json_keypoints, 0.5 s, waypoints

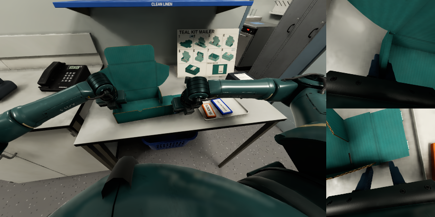R 424 -207 31, 42 -3 -90, -6 -100 1, 40. L 549 83 25, 43 -2 -90, -6 -100 -1, 9. Base. Head -17 46. Camera 105 -23 416, 67 -20 -72, -29 -96 0
{"right": {"points": [373.0, -203.2, 139.3, 425.8, -177.6, 30.5, 422.0, -237.1, 31.0]}, "left": {"points": [496.4, 84.6, 133.1, 547.6, 68.1, 24.8, 549.4, 97.0, 25.2]}, "base": [0.0, 0.0, 0.000], "head": [-0.291, 0.804]}

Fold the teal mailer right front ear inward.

{"right": {"points": [470.0, -140.6, 159.8, 487.3, -112.5, 40.6, 483.2, -171.9, 40.9]}, "left": {"points": [494.8, 84.2, 126.3, 547.9, 69.9, 18.8, 549.5, 97.0, 19.4]}, "head": [-0.289, 0.802]}
